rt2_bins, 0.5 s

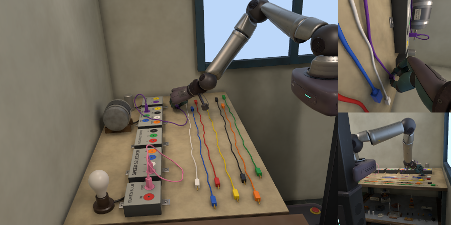R 559 -385 16, 12 -72 -68, 99 16 0, 0, tips 13 35 123, 19 57 125, 6 43 72, -10 40 63, -21 39 57. Base. Camera 600 985 580, 0 -92 -40, -100 3 -8

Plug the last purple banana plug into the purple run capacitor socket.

0 129 127 144 154 119 116 255 129 128 128 128 128 128 129 128 124 128 128 125 128 128 126 128 128 128
